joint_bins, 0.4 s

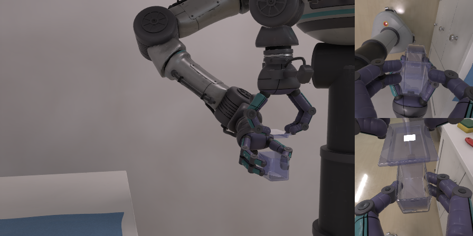R joints 62 43 54 116 -52 47 26, 289 -46 157, 66 66 -37, 71 -71 0, 22, tips 0 -17 95, 8 16 96, -8 16 96. L joints 102 -5 53 86 109 56 37, 302 -31 202, -2 3 -100, 72 -70 -4, 24, tips 0 19 84, 8 -16 84, -8 -16 85. Torso joints 481. Camera 812 160 294, -81 -57 -12, -57 82 -1

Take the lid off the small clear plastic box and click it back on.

128 128 128 128 128 128 128 21 128 128 128 128 128 128 128 128 128 118 122 124 118 126 127 127 27 128 128 128 128 128 128 128 128 128 128
